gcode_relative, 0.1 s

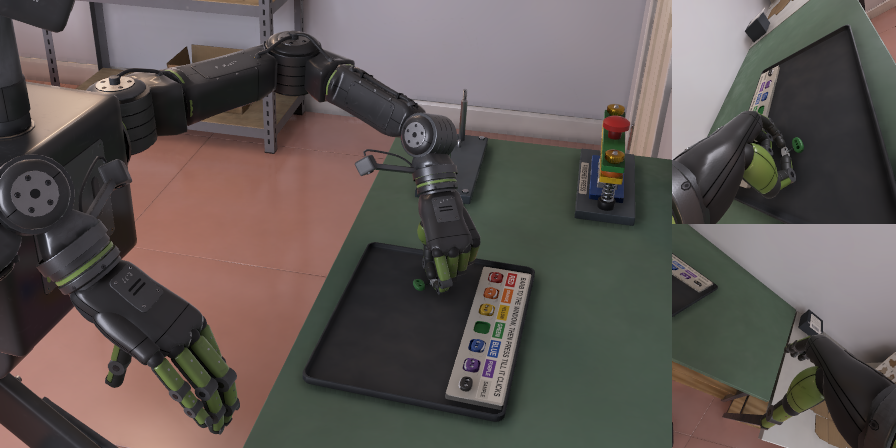R 384 -273 211, 0 0 -100, 100 0 0, 96, tips 15 -12 123, 21 106 124, 4 106 125, -13 107 122, -28 104 102. L 514 269 2, 2 -2 -100, -54 84 -3, 6, tips 18 -32 107, 18 -60 109, 6 -45 63, -10 -43 56, -22 -42 51. Base. Camera 745 -843 789, -28 81 -52, 94 33 0

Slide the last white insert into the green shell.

T2 G91 G1 X0.0 Y0.0 Z0.0 A0.0 B0.0 C0.0 S0.0
